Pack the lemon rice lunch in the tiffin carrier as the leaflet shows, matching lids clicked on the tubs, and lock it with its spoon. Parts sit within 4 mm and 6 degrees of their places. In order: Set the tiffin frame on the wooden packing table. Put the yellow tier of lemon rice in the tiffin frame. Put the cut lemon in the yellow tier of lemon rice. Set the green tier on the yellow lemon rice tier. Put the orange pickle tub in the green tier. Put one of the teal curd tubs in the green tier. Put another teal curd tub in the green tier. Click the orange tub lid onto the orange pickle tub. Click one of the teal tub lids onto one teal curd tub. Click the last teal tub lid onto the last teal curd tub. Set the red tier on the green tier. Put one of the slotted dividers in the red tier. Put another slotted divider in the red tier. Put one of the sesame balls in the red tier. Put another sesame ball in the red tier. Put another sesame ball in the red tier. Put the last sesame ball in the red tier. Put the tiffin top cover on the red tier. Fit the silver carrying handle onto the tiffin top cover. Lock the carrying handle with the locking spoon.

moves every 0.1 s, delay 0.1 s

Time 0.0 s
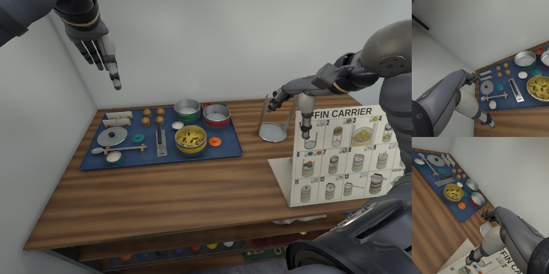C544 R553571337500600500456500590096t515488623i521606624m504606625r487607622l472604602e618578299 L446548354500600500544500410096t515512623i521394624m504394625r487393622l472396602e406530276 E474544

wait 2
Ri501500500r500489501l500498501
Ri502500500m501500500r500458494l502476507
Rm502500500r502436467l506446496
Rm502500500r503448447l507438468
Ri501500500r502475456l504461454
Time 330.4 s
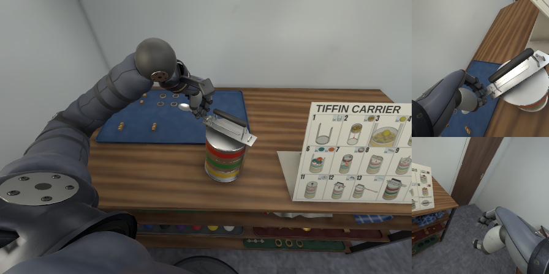C549 R640555197519594530585470543026t515526624i524567625m506567625r490540566l479539559e591589143 L498586349499600503440502420005t515463625i524443625m506443625r490457556l478458550e416582330 E530549

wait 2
Lt501495498i500502499m500502499
Lt501500500i500501500m500501500
Lt500502500i500498500m500498500
Lt500503500i500497500m500497500
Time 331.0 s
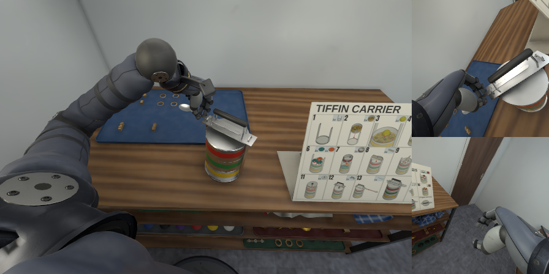C549 R640555197519594530585470543026t515526624i524567625m506567625r490540566l479539559e591589143 L498586349499600503440502420007t515465625i524442625m506443625r490457556l478458550e416582330 E530549

Lt500503500i500496500m500496500
Lt500503500i500498500m500498500r500501501l500501501
Lr500501502l501503503
Lr500502506l500501504
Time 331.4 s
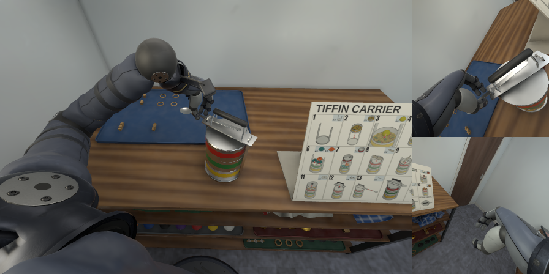C549 R640555197519594530585470543026t515526624i524567625m506567625r490540566l479539559e591589143 L498586349499600503440502420013t515467625i524439625m506440625r490458556l478459551e416582330 E530549

Lt500500499r500501504l500501503
Lm500499500l501500506
L498497501499499499500t500499500r500502503
L495494503499498499500r500502504e494492500
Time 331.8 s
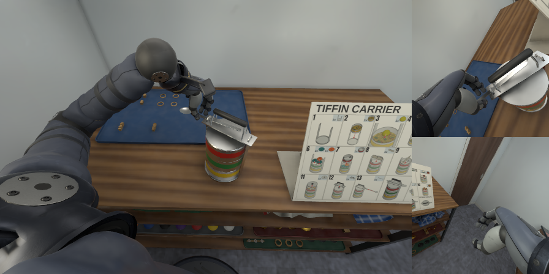C549 R640555197519594530585470543026t515526624i524567625m506567625r490540566l479539559e591589143 L497586349499600503441502420013t515468624i524439625m506439625r490459561l479461558e415582330 E530549

L490493507498496498500l500500502e485485497
L485494510496494496500r500500502e477484491
L481496513495493495500
L480499514495493495500r500499501
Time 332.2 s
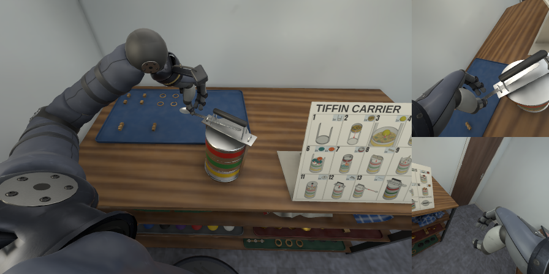C549 R640555197518594530585470543026t515526624i524567625m506567625r490540566l479539559e591589143 L493583352503600499446501416013t515467625i524439625m506439625r490461565l479461559e410577328 E530549

L481502514495493496500r500499501
L482503513496493496500
L484503511496494496500
L487503508497496497500
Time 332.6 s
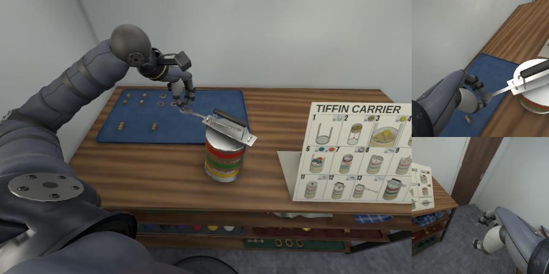C549 R640555197518594530585470543026t515526624i524567625m506567625r490540566l479539559e591589143 L485584358510599493455498411013t515467625i524439625m506439625r490460566l479461560e401574322 E530549

L492503505498497498500
hold
L500500501
hold
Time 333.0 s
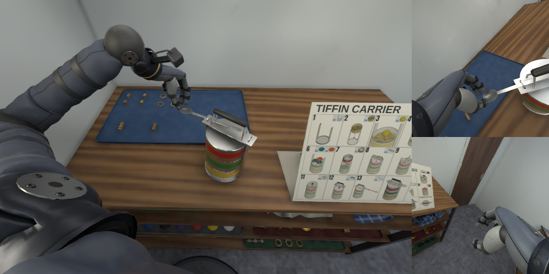C549 R640555197519594530585470543026t515526624i524567625m506567625r490540566l479539559e591589143 L482585359513599490458497409013t515467625i524439625m506439625r490460566l479461560e396571318 E530549

hold
Le500503500
Le507515502
Le513525504
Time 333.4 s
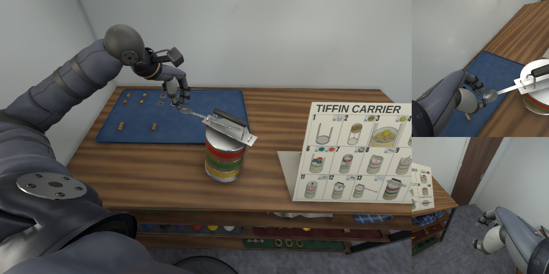C549 R640555197519594530585470543026t515526624i524567625m506567625r490540566l479539559e591589144 L482585360513599490458497409013t515467625i524439625m506439625r490460566l479461560e398574319 E530549

Le518529505
Le517527504
hold
hold
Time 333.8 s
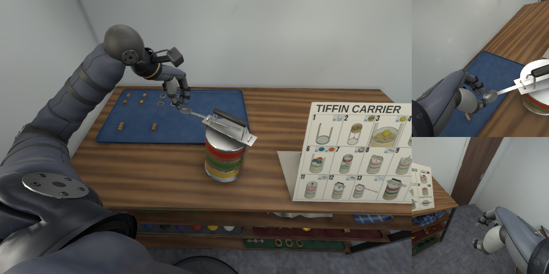C549 R640555197519594530585470543026t515526624i524567625m506567625r490540566l479539559e591589143 L483585359513599490458497409013t515467625i524439625m506439625r490460566l479461560e403583320 E530549

hold
L495503503500499499500e498504496
L491506506499497498500e494505492
L490509508498496498500
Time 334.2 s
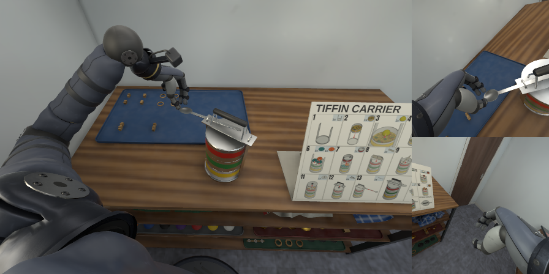C549 R640555197519594530585470543026t515526624i524567625m506567625r490540566l479539559e591589143 L481586361515598490460497409013t515467625i524439625m506439625r490460566l479461560e402585318 E530549

L490511508499497498500
L493511505499498498500
L497509501
L500505500
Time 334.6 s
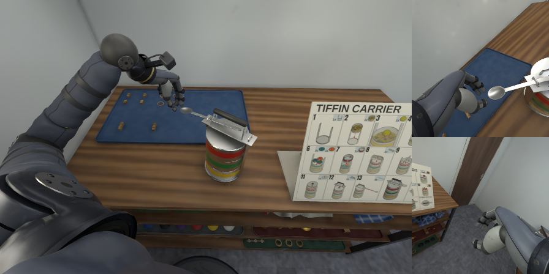C549 R640555197519594530585470543026t515526624i524567625m506567625r490540566l479539559e591589143 L478590363518598489463496407013t515467625i524439625m506439625r490460566l479461560e400587315 E530549

L501502500
hold
hold
hold
L502500498
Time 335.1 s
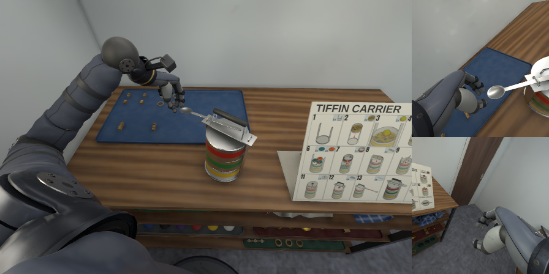C549 R640555197519594530585470543026t515526624i524567625m506567625r490540566l479539559e591589143 L478591363518598489463496407013t515467625i524439625m506439625r490460566l479461560e400587315 E530549

L505500496
L507499495
L507498495
L506497495
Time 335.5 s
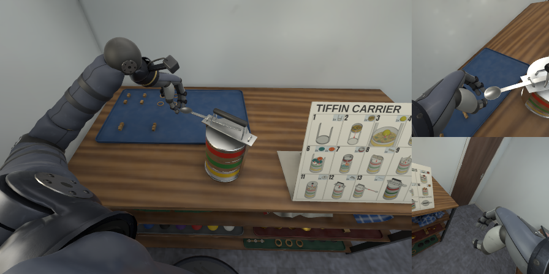C549 R640555197519594530585470543026t515526624i524567625m506567625r490540566l479539559e591589143 L481591361518598489463496407013t515467625i524439625m506439625r490460566l479461560e401587316 E530549

L504495495
L504494496
L505493496
L506495496
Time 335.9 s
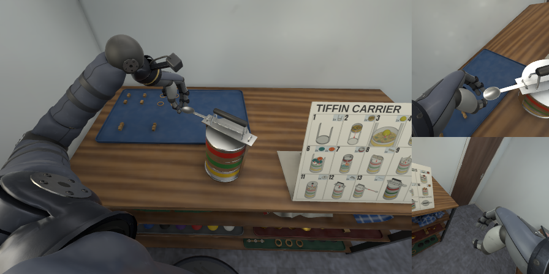C549 R640555197519594530585470543026t515526624i524567625m506567625r490540566l479539559e591589143 L483588359518598489463496407013t515467625i524439625m506439625r490460566l479461560e403586318 E530549

L506497496
hold
hold
hold
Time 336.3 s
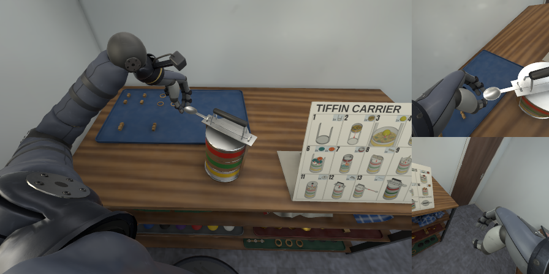C549 R640555197519594530585470543026t515526624i524567625m506567625r490540566l479539559e591589143 L484587358518598489463496407013t515467625i524439625m506439625r490460566l479461560e404586319 E530549

L500500500
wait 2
L502500499
L503500497
L504500497
L504500497
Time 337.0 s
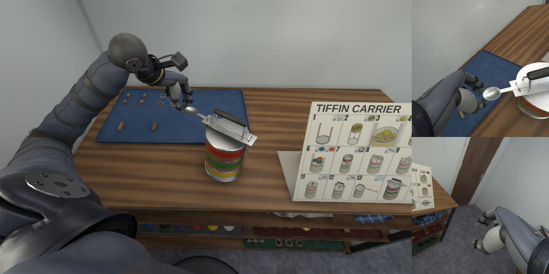C549 R640555197519594530585470543026t515526624i524567625m506567625r490540566l479539559e591589143 L485587357518598489463496407013t515467625i524439625m506439625r490460566l479461560e405586320 E530549

L505500496
L506500495
L508499495
L509499494
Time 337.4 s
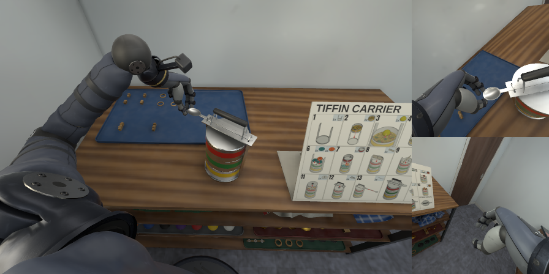C549 R640555197519594530585470543026t515526624i524567625m506567625r490540566l479539559e591589143 L488587355518598489463496407013t515467625i524439625m506439625r490460566l479461560e407587321 E530549

L509500494
L507500495
L504500497
hold
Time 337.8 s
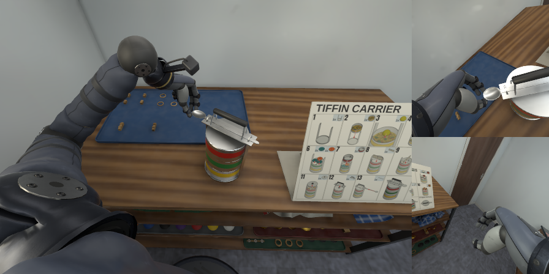C549 R640555197519594530585470543026t515526624i524567625m506567625r490540566l479539559e591589143 L491587353518598489463496407013t515467625i524439625m506439625r490460566l479461560e409587323 E530549

hold
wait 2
L494499504t500508500i500492500m500492500
L488498508t500517500i500483500m500484500
L481493513t500524500i500476500m500477500
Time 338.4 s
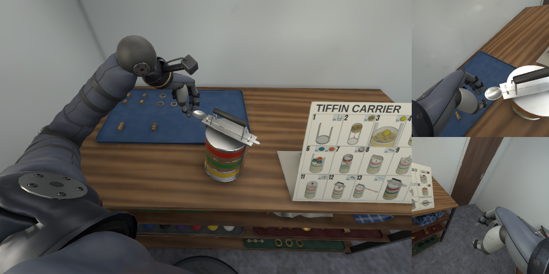C549 R640555197518594530585470543026t515526624i524567625m506567625r490540566l479539559e591589143 L489587354518598489463496407020t515470625i524436625m506435625r490460566l479461560e409587322 E530549

L477487516t500527499i500474500m500474500
L477481516t500526500i500473500m500473500
L480477513t500523498i500479499m500478500
L485478510t500514498i500488498
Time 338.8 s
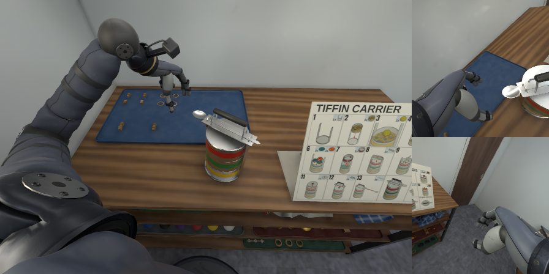C549 R640555197519594530585470543026t515526624i524567625m506567625r490540566l479539559e591589143 L479579361518598489463496407092t515506625i524398626m506399626r490460566l479461560e403581320 E530549

L490483507e495486502
L495491504e495489500
L498497501
hold
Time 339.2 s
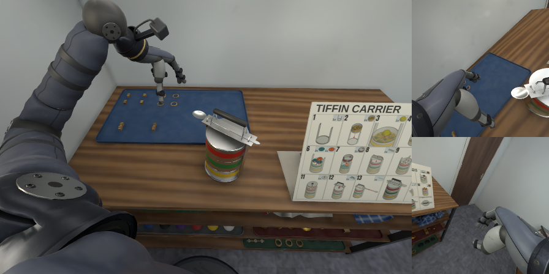C549 R640555197519594530585470543026t515526624i524567625m506567625r490540566l479539559e591589143 L477575363518598489463496407096t515512623i524394624m506394625r490460566l479461560e401578321 E530549

L500500500
hold
hold
hold
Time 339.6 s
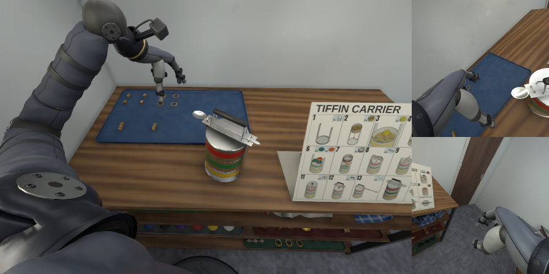C549 R640555197519594530585470543026t515526624i524567625m506567625r490540566l479539559e591589143 L476575363518598489463496407096t515512623i524394624m506394625r490460566l479461560e401578321 E530549

hold
hold
hold
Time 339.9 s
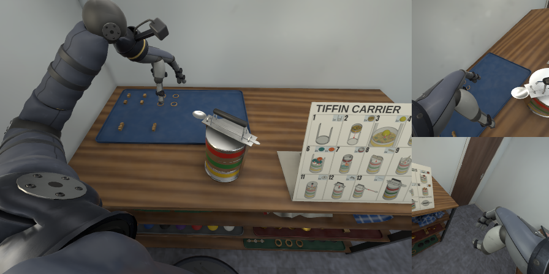C549 R640555197519594530585470543026t515526624i524567625m506567625r490540566l479539559e591589143 L477575363518598489463496407096t515512623i524394624m506394625r490460566l479461560e401578321 E530549

hold
hold
hold
hold
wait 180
done
